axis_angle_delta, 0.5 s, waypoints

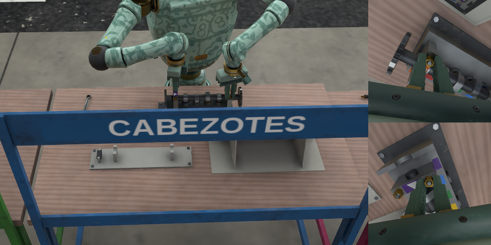R 374 -198 145, -1 1 -100, -86 50 2, 13. L 491 -19 143, -1 0 -100, -1 -100 0, 12. Base. Camera 1720 -679 1359, -66 25 -70, 35 94 1

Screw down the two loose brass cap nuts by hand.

right position: 0.0 -0.1 0.0; rotation: 0.04 0.08 -1.00 0.2; gripper: 2.8
left position: 0.0 -0.1 0.0; gripper: 2.7
base: 0.0 0.0 0.0
